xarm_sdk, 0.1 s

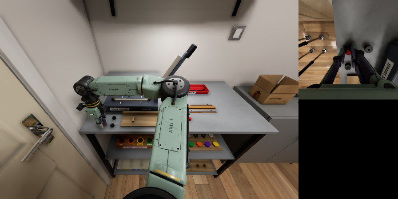R 634 269 22, 0 0 -100, 100 1 0, 16. Base. Head 0 38. Camera 242 1 509, 78 1 -62, 1 -100 0
arm.set_servo_cartesian([633.7, 268.7, 22.2, -179.9, 0.0, 90.5])
arm.set_gripper_position(114)
base.move(0.0, 0.0, 0.0)
head.move(0.5, 38.5)

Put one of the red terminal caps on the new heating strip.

arm.set_servo_cartesian([635.7, 268.7, 28.2, -179.9, 0.0, 90.5])
arm.set_gripper_position(80)
base.move(0.1, -0.1, 0.0)
